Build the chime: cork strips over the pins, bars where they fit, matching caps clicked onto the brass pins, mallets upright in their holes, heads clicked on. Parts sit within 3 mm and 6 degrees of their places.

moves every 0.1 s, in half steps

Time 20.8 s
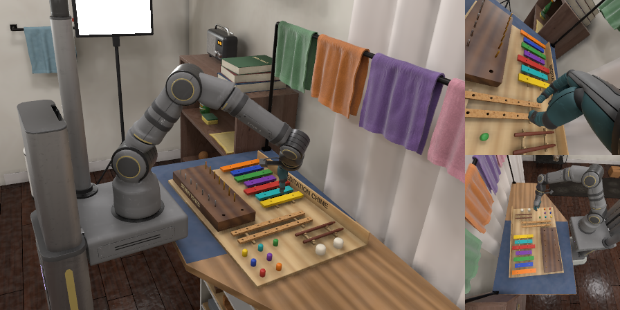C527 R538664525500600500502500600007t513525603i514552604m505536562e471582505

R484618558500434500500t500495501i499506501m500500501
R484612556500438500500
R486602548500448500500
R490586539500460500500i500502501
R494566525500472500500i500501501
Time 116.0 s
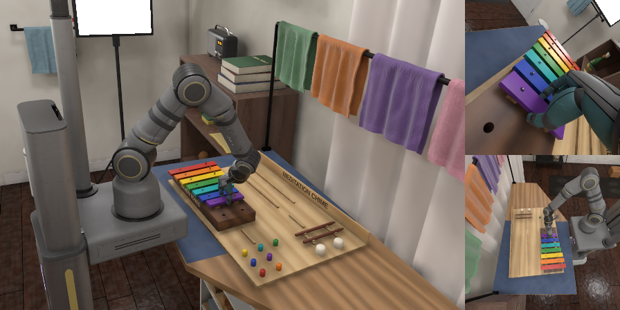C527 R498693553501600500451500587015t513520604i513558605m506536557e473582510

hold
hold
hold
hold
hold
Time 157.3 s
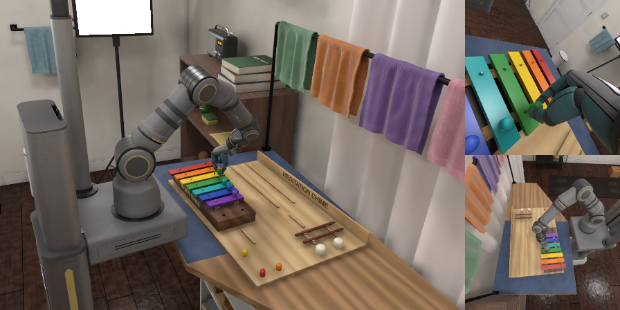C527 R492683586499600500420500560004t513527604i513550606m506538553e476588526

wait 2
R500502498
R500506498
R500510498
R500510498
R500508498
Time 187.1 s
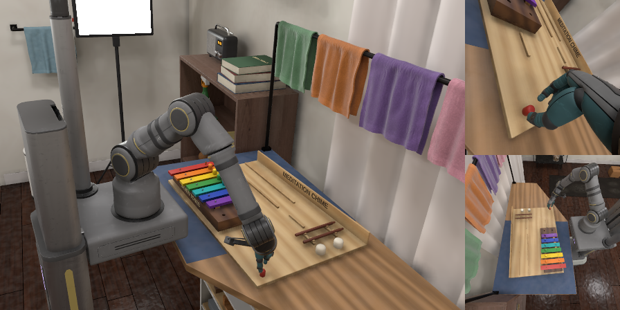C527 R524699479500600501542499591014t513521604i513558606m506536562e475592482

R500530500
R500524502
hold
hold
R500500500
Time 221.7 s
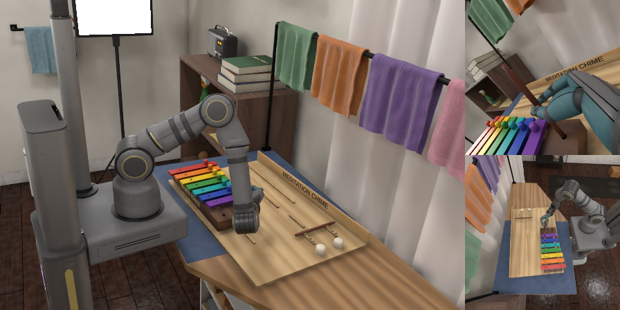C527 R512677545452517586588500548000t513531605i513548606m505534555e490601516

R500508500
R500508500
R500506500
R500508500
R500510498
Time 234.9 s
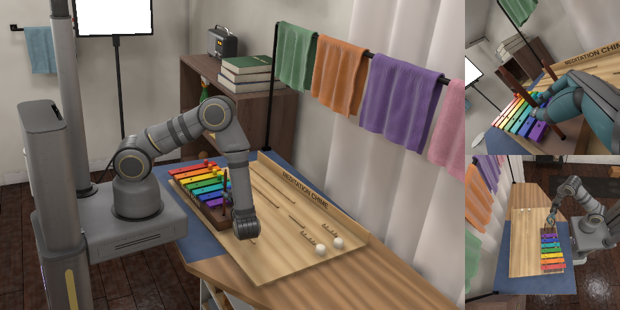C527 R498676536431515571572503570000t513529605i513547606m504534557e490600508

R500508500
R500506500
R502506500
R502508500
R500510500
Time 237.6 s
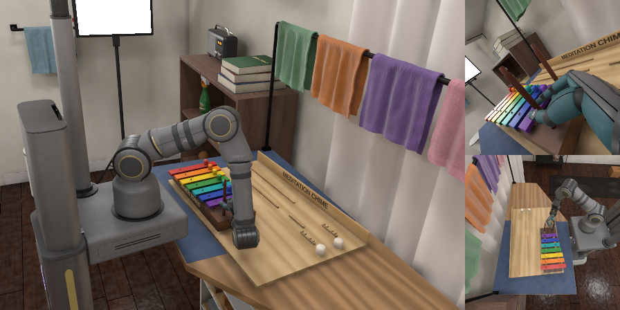C527 R498684536431516570572503570006t512524605i513551606m504534558e493607507

Rt501487500i500516500
Rt500492499i500510499m500501503
Rm500501503
Rt500499500m500501502
hold
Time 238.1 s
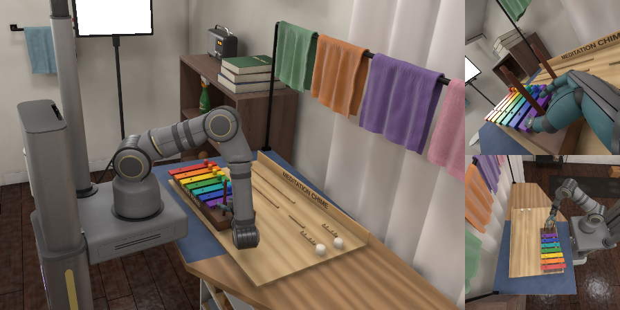C527 R498684536431516570572503570026t512512604i513566605m505536562e493607507

hold
hold
hold
R508498494
R516494484
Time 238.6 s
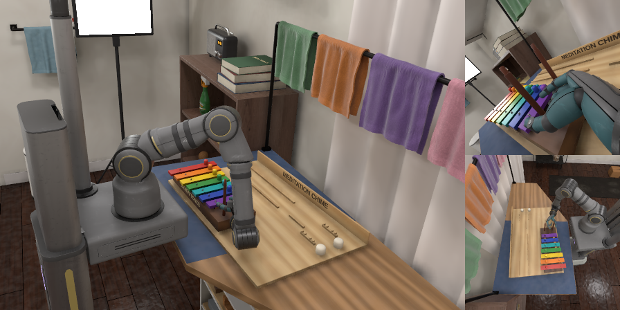C527 R498684536431516570572503570026t513512605i513566605m505536562e493607507

R532490471497500497500
R549488463490500491500
R568488457480500481500
R588490454470498470500
R602490453462498462500e491482510
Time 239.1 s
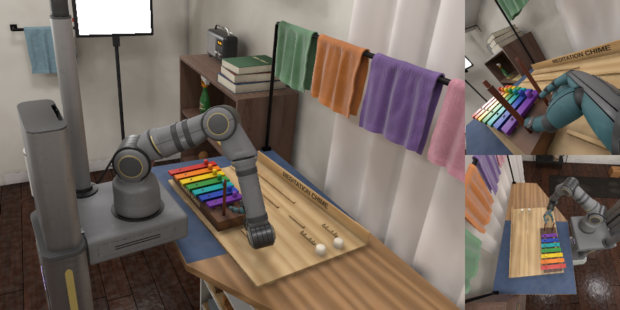C527 R510683528433530568572503570026t513512605i513566605m505536562e492605505

R608492455457498456500
R607494459456498454500
R602496462454496451500
R600498463454496451500
R598502463454498451500
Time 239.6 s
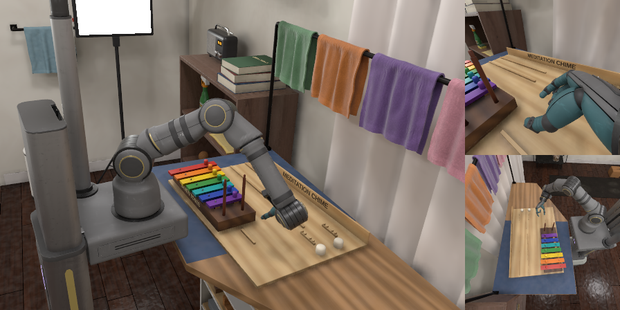C527 R533683518449571549570501571026t513512605i513566605m505536562e491602508

R598504463454498451500
R600508463452498451500
R599512465454498451500
R601518466454498453500e509516521
R593526466459498457500
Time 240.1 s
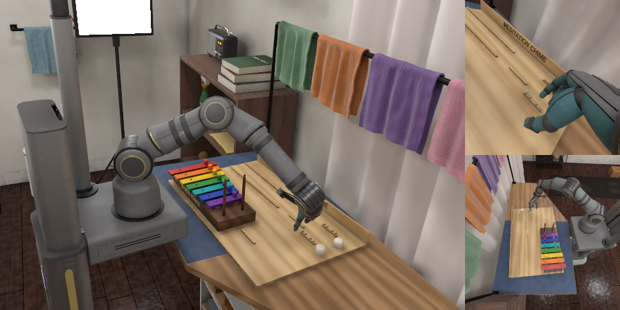C527 R557686509480596519569500572026t513512605i513566605m505536562e491602511

R581534473466498465500
R559536478474500473500
R536538486482500481500
R516532494488500489500
hold
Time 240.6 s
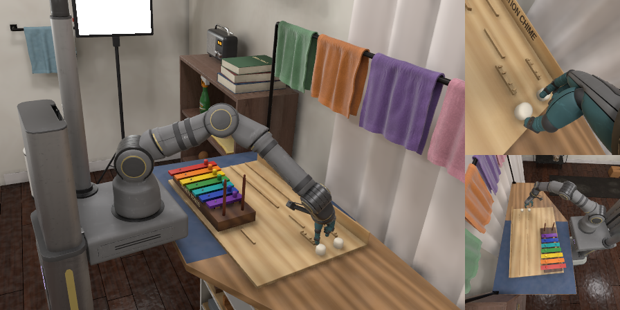C527 R570693504499600500568500573026t513512605i513566605m505536562e494607512

R500508500499500498500
hold
R500500500
hold
R500506502
R499520504
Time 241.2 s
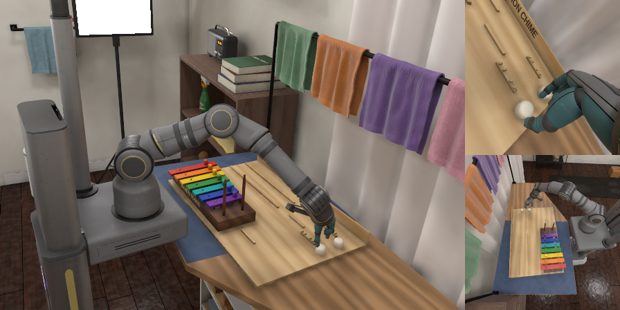C527 R570694504500600500568500573026t513512605i513566605m505536562e494608512

R499534504
R500538502
R500532500
R500526500
R500516500
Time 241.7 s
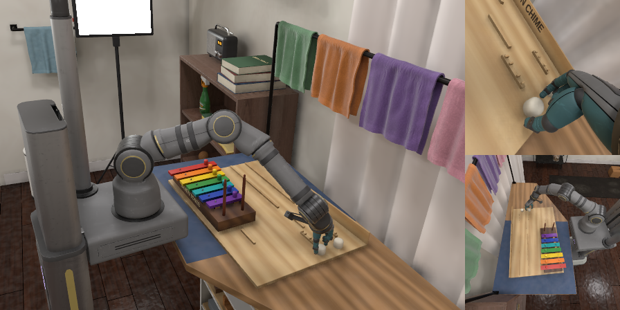C527 R570702505500600500568500573026t513512605i513566605m505536562e495611512

hold
R500502500
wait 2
Rt500505500i500495500
hold
Rt500505500i500495500
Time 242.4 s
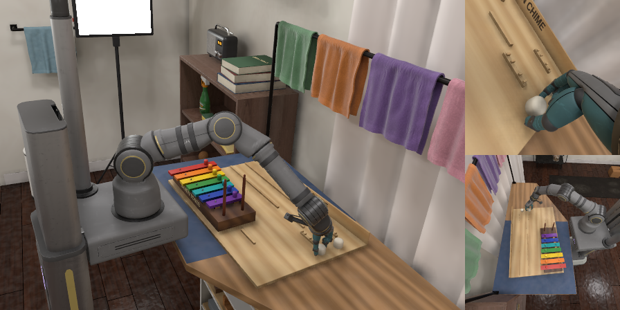C527 R570703505500600500568500573022t513515605i513563605m505536562e496612511

Rt500505500i500496500
Rt500505500i500496500
Rt500505500i500496500
Rt500500499i500499500
Rt500504499i500496499
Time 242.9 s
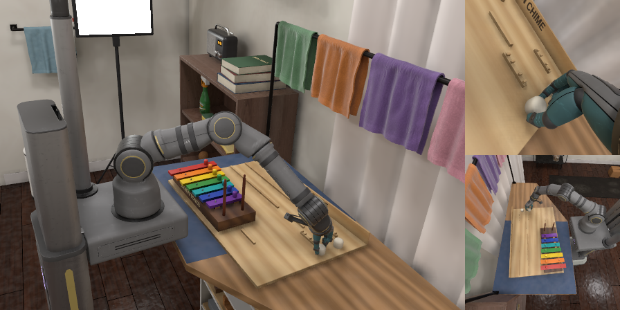C527 R570703505500600500568500573016t513520605i513560605m505536562e496612512

Rt500508498i501492498m500500498
Rt501511498i501489498m500500497
R500492500i501490498
R500480500t501511498i501490498m500500497
R500462502500498500500t501507499i501493499
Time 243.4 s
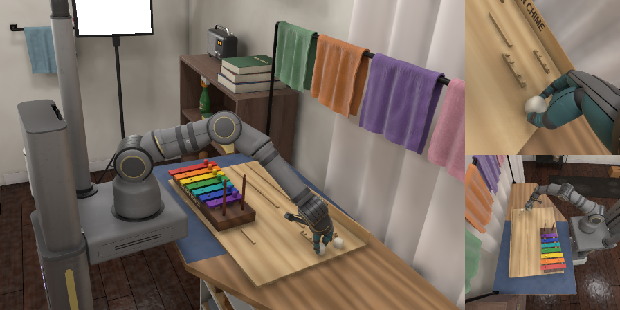C527 R570702505500600500568500573014t513521604i513558605m505536559e495611512

R498442501500492500500t501504499i501496499m500500497
R495422505500486500500
R488404507500478500500t500504499m500501498e479458509
R480392514500472500500t500505499e474452512
R469386523500468500500e468448513
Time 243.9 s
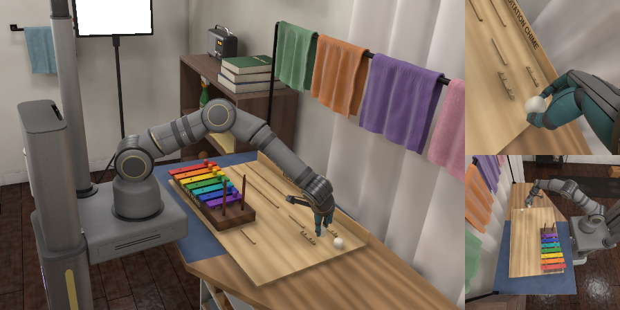C527 R568684506501600500559500581015t513520604i513559605m505537556e491603513

R457388531500464500500t500507499i500494499e462442511
R445394538500462502500t500508499i500493499m500500499
R435402546501460502500t501509498i501492498m500500498
R427410552501458502500t501509498i502490498
R422420557500458500500t501510498i502489498
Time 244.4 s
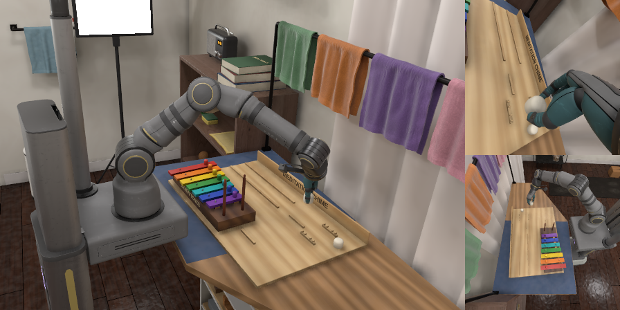C527 R556661514501600500534500594014t513521604i513558605m505537554e481589516

R415432561500458500500m500501499
R409444566500458502500
R404454571500456502500
R402464572500458502500
R399476574500458502500
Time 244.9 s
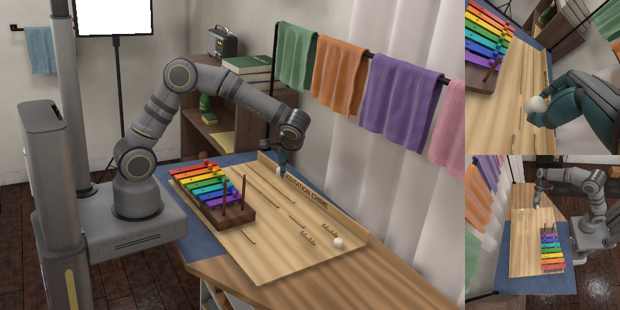C527 R536649528501600499503501600015t513521605i513558605m505538553e465578518

R399490574501462502500
R402506572501464502500
R414522563501468502500
R432538551500474500500
R454544534500480500500
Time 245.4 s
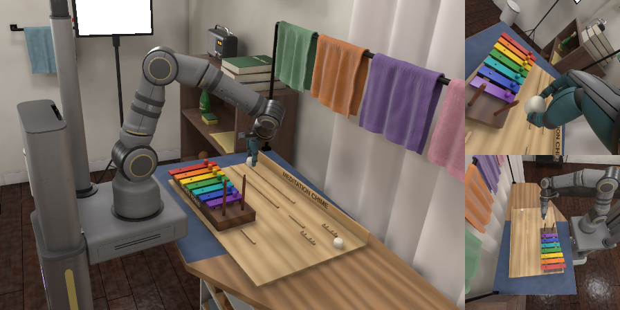C527 R515651543501600500477500597015t513521605i513558605m505538553e453573516

R475544518500486500500t501507498i500494498
R490534508t501504499i500496499m500499501
Rm500499502
hold
Rm500500502
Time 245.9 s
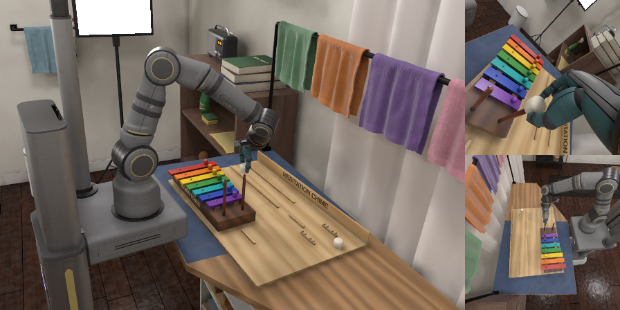C527 R512657545501600500471500596015t513520604i513559605m505537555e454573517

hold
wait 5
R502502499
R502506500
R502510500
R502512500
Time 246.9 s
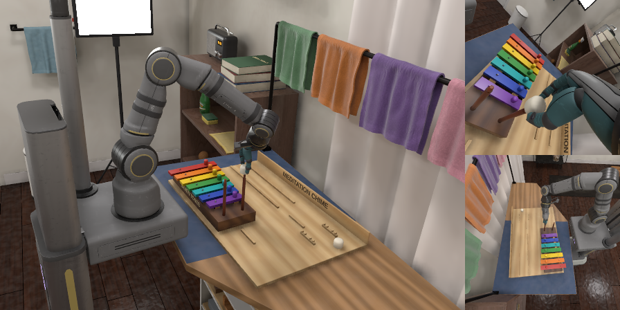C527 R512659545501600500471500596015t513520604i513559605m505537556e454573518

R502510500
R502508499
R502508499
R500512498
R500514500
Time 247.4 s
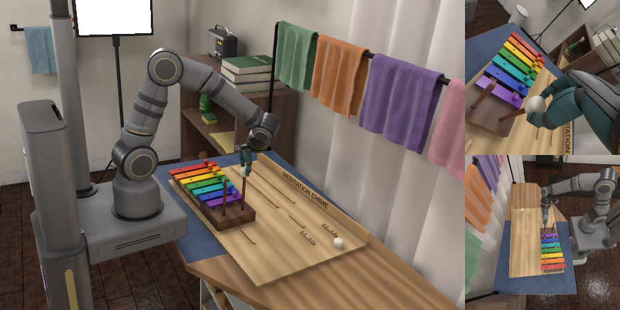C527 R512661545501600500471500596015t513520604i513559605m505537556e456574518

R500514500
R502510500
R502508500t500506499i501494499
Rt500507499i501493499
Rt500508498i501492498m500500499
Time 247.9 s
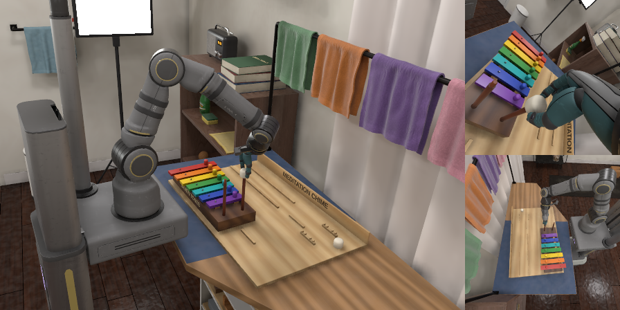C527 R512662545501600500471500596014t513521604i513558605m505537555e457574519

Rt500509498i501491498m500500498
Rt500510498
R502500500i501490498m500500498
Rt501510498
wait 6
Rt501508498i501492498
Rt500503499i500497499
Rt500499500i500501500
Rt500499500i500501500
Rt500498500i500502500
Rt500498500i500502500
Rt500495500i500505500m500500501
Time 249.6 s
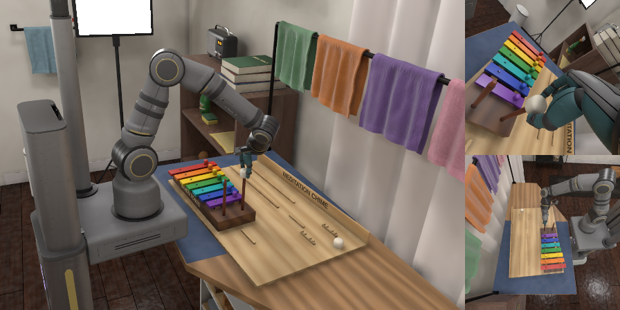C527 R512662546501600500471500596018t512518604i512560605m505537553e457574519

Rt500494500i500506500m500499505
Rm500500505
Rm500500505
Rm500500505
hold
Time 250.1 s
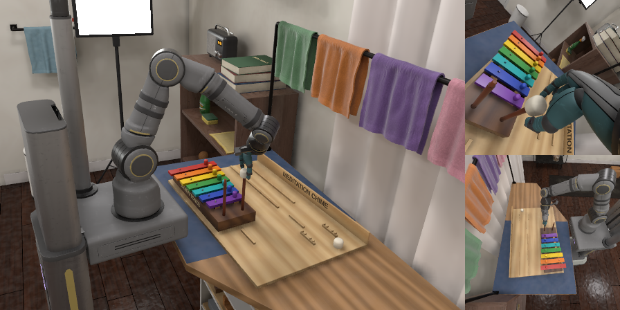C527 R512662546501600500471500596026t512513604i512566605m505537559e457574519

R500496500m500500503
R500486498
R500472498
R512454493500504500500
R526442488500510500500
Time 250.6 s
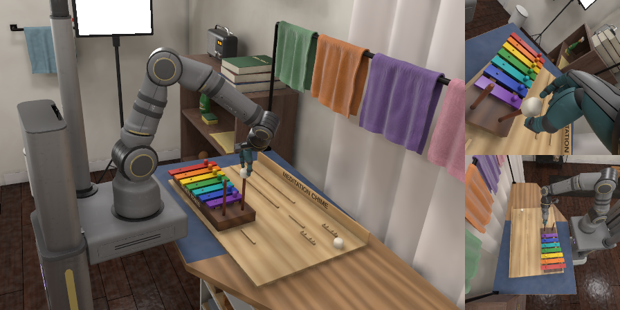C527 R513658545501600500471500596026t512513604i512566605m505537562e455573518

R556442475500520500500
R581450463500526500500
R605466452500532502500
R614482448500534500500
R618496447500536500500
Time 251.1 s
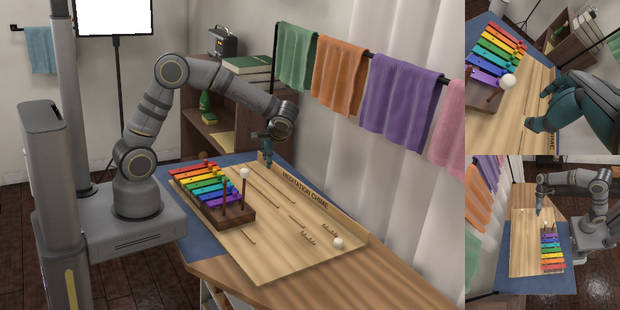C527 R530648537500600500490500600026t512513604i512566605m505537562e462576518

R618508447500538498500
R618518447500540500500
R616528447500542498500
R614538448500542498500
R611548451500542498500
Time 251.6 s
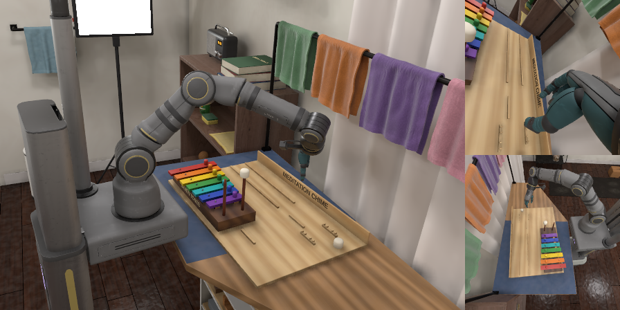C527 R556652526500600500520500598026t512513604i512566605m505537562e480588517

R606562454500542498500
R599572457500542498500
R591584459500540498500
R580594462500540498500
R565606469500538498500e540582487
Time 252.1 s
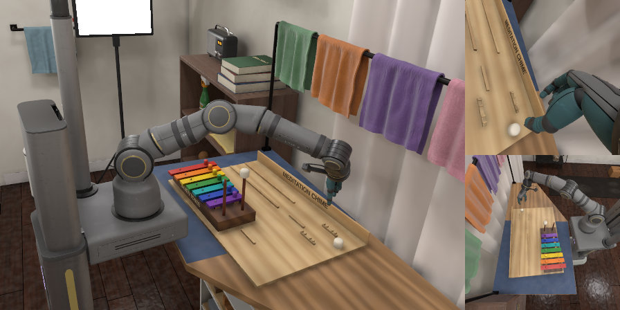C527 R577668517499600500549500587026t512513604i512566605m505537562e493606512

R551610478499534498500
R536606486499528498500
R523594491499524498500
R512574495500518500500
R505556497500512500500
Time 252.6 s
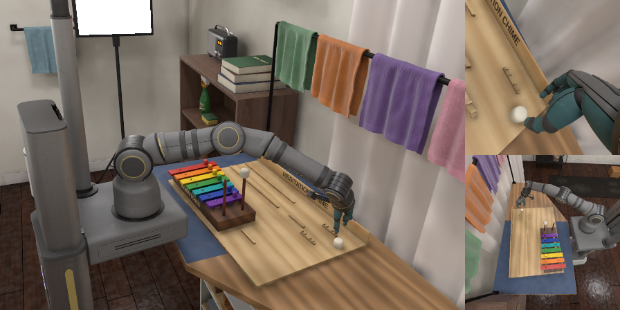C527 R585690513500600500566500575026t512513604i512566605m505537562e498620511

R502534499
hold
hold
hold
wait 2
R498514500
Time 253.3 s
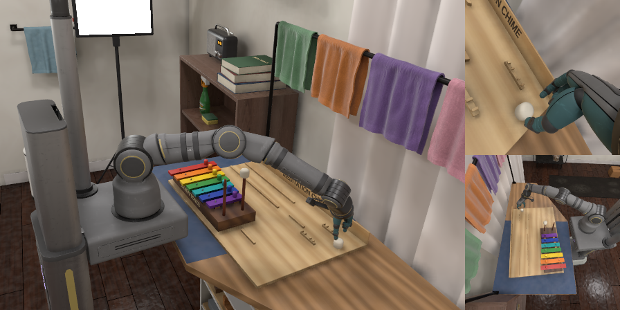C527 R585694513500600500568500573026t512513604i512566605m505537562e498622511

R498528500
R498538500500502500500
R500536500
R500530500
R500522500
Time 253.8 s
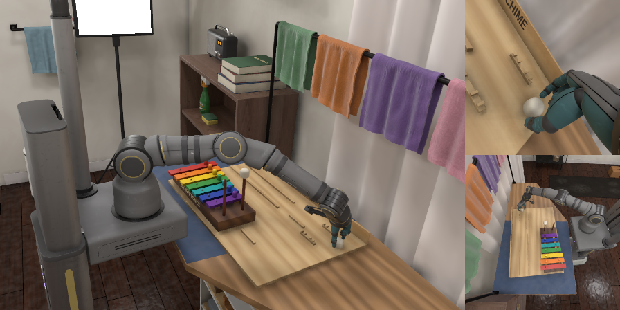C527 R585702513500600500569500573026t512513604i512566605m505537562e499625510

hold
hold
hold
Rt500503500i500497500
Rt500505500i500495500
Ri500495500
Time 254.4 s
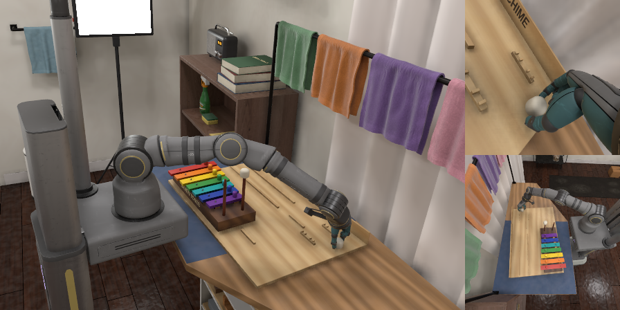C527 R585703513500600500569500573022t512516604i512563605m505537562e499626510

Rt500504500i500495500
R500500500t500504500i500495500
Ri500495500
Rt500504500i500495500
Rt500502500i500497500
Rt501506499i501494499m500500498
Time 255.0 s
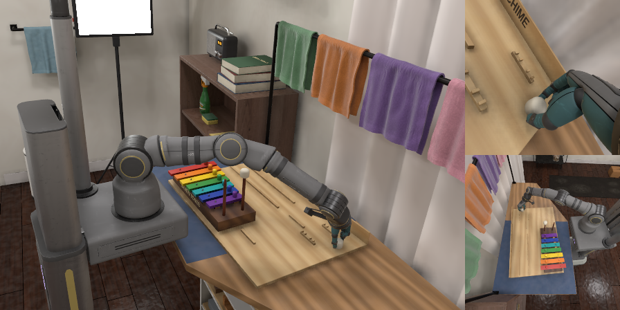C527 R585703513500600500569500573016t513519605i512558606m505537562e499626510

Rt501510498i502490497m500500497
R500498500
R500486500t501512497i501489497m500500497
R500470502500498500500
R498446501500494500500m500500497
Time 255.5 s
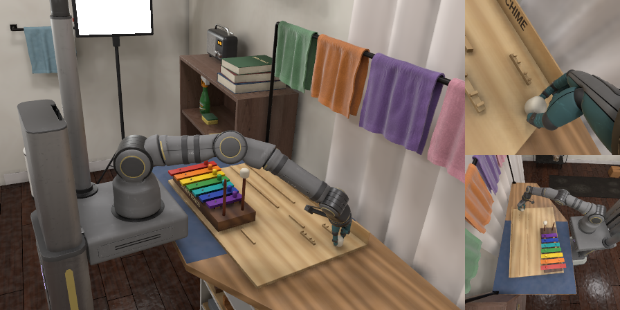C527 R585700513500600500568500573014t513520604i513557605m505537558e499625510

R493426502500490500500t501511498
R485404502500484500500
R473390508500478500500t500508499i501492499m500500498e484436513
R458384512500472500500t500505499i501495499m500500498
R442386516500470500500t500506499i501494499
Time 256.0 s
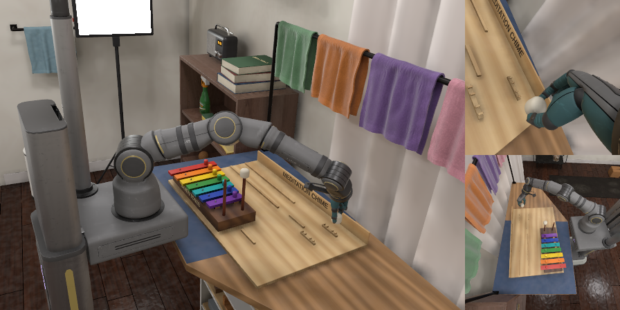C527 R580678515500600500557500582015t512519604i512558605m505537555e496612512

R427394519500468502500t500508498i501492498
R414402524500466502500t501509498i501491498m500501499
R402412527500464502500t501510498i501490498
R396422530500462502500t501511498i502489498m500501499
R389432530500462502500i502489497
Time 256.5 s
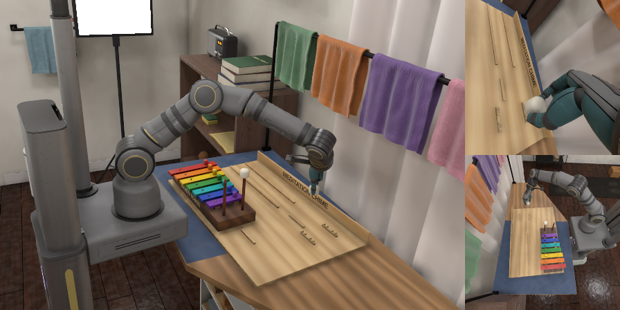C527 R560658520501600500533500594015t512520604i513557606m505538554e483592516

R385442531500462502500m500500499
R378452533501462502500
R376460535501462502500
R374468534500462502500
R374476534500462502500
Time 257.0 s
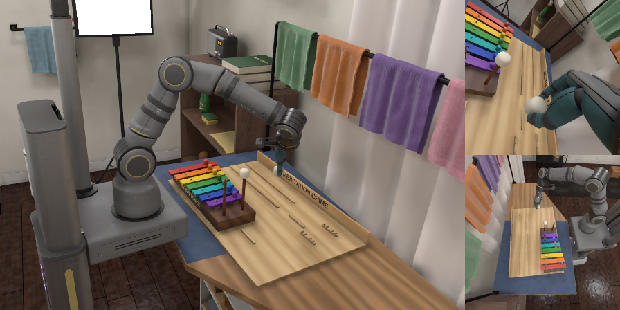C527 R533648527501600500505500600015t512520605i513557605m505538553e464577516

R371486536500462502500
R371496536500464502500
R376508535500466502500
R383518532500470502500
R400532529500474502500
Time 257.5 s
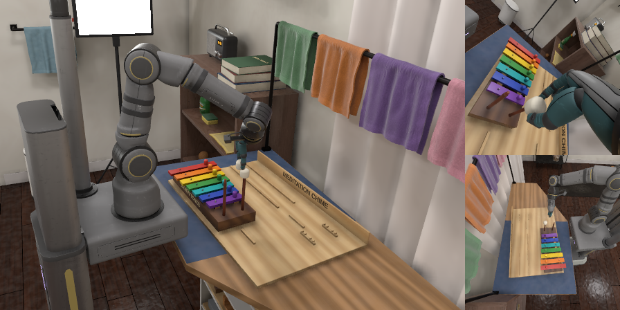C527 R505649534501600500480500598015t512520605i513557605m505538553e444570510

R420542523500478502500
R451546515500484502500t502512497
R476542506
R491528502500496502500t502509498i501493498
Rt500505499i500495499m500500501
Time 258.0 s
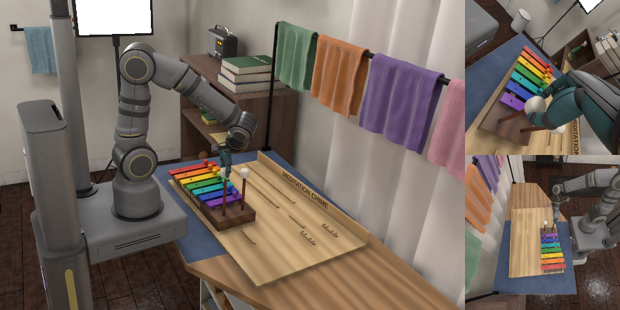C527 R496657537500600500471500596015t513520604i513558605m505538553e441570509

Rt500505499m500500502
R502500500
Rm500499502
hold
R502504500
R504508501
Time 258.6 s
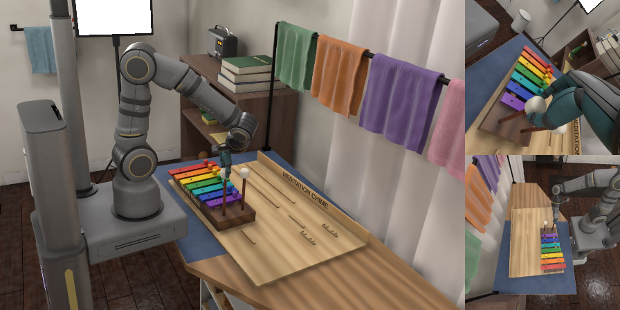C527 R496658537500600500471500596015t513520604i512558605m506537555e441570509

R504512501
R504512501
R502510500
R500508500
R500508500
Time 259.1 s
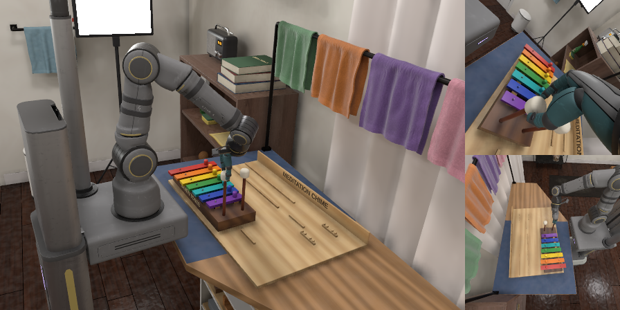C527 R497660537500600500471500596015t513520604i512558605m506537555e443570510

R500512500
R502512500
R502514500
R502510499
Rt500506499i502493499
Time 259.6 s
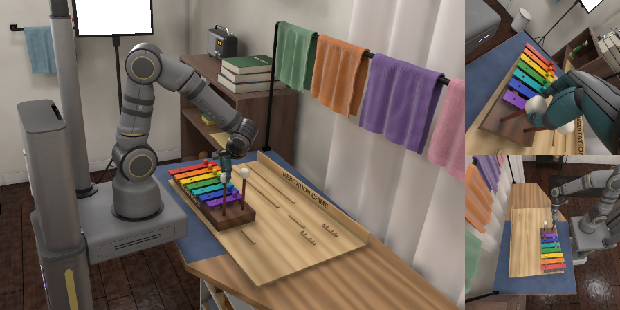C527 R497662537500600500471500596015t513520604i512558605m506537555e444570511

Rt500507499i502492499
Rt500508498i502491498m500501499
Rt500510498i501490497m500501498
R502500500t500511498i501489497
hold
Rm500500499
Rt501511498
hold
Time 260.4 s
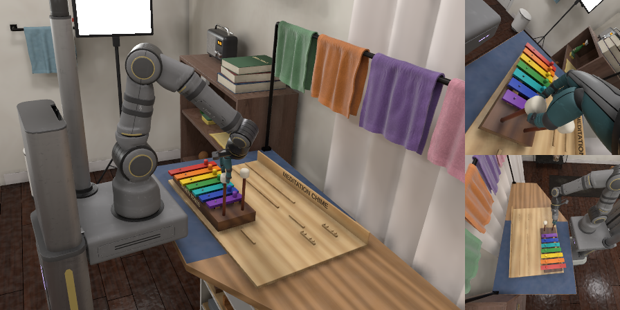C527 R497662537500600500471500596016t512519605i513558605m506538553e444570511

Rt501506499i501494499
Rt500501500i500499500
Rt500499500i500501500
Rt500498500i500501500
Rt500498500i500502500
Rt500497500i500502500
Rt500495500i500506500m500499503
Rm500499506
Rt501497500i500504500m500499506
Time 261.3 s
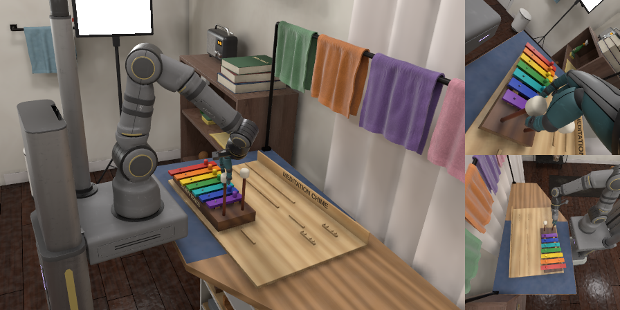C527 R497663537500600500471500596024t512514605i513564605m506536557e444570511

Ri500502500m500500505
Rm500500504
hold
R500496500
R500490498
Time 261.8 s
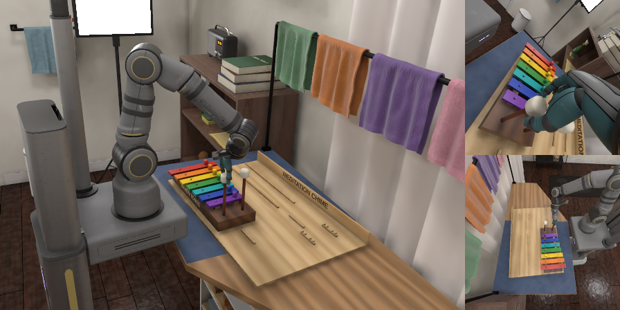C527 R497662537500600500471500596025t513513605i513565605m506536562e444570511

R499482498
R500478498
R500476500
R500474500
R500478500
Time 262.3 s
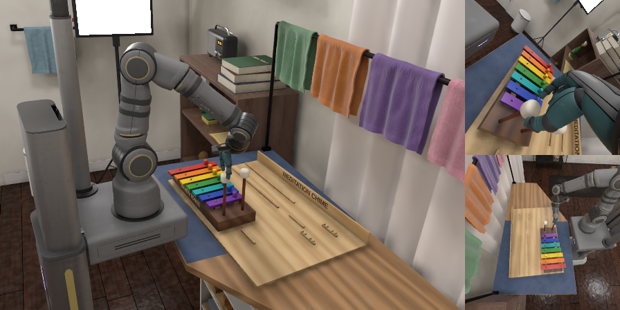C527 R496657537500600500471500596025t513513605i513565605m506536562e441570509

hold
hold
hold
Rt500503500i500498500
Rt500506500i500495500
Ri500495500
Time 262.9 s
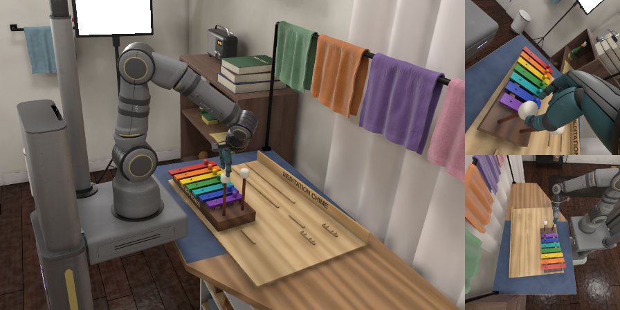C527 R496656537500600500471500596021t513516605i513562605m506536562e440570509

Rt500505500i500495500
Rt500504500i500495500
Rt500504500i500495500
Rt500504500i500495500
Rt500505500i500494500
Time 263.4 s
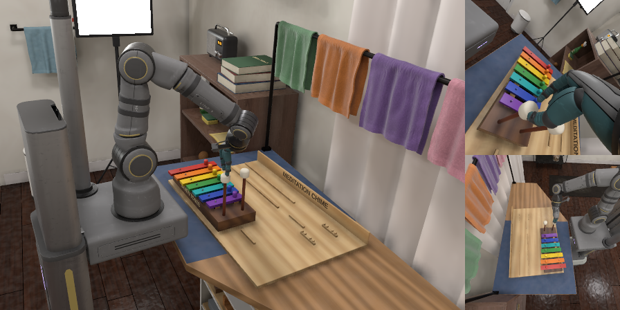C527 R496656537500600500471500596011t513522605i513555606m506536562e440570509

Rt500505500i500494500
Rt500505500i501494500
Rt500505500i501494500
Rt500505500i501494500
Rt500505500i501494500
